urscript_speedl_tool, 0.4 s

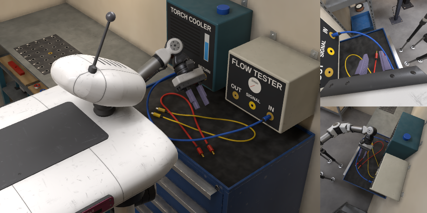R 128 1005 1407, 42 68 -60, -82 1 -57, 32. Base. Camera 2143, -1 58 81, 100 2 0

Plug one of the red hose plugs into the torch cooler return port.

speedl(in_tool([-0.124, 0.016, 0.095, 0.01, -0.03, -0.02]), a=5)
rq_move(182)
set_base([0.000, 0.000, 0.000])
